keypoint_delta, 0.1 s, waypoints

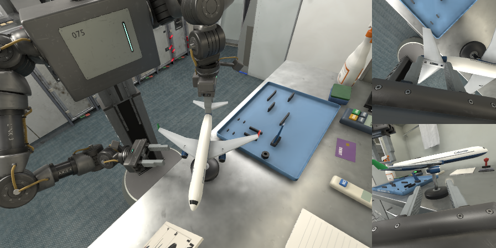R -133 509 360, 97 -18 -19, -20 -3 -98, 50. L 30 419 488, 0 100 -1, -20 -1 -98, 44. Base. Camera 574, -8 72 69, 99 11 0

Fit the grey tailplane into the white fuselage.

R500499500500502500500502500 L498501498503500510498500490 B500500500
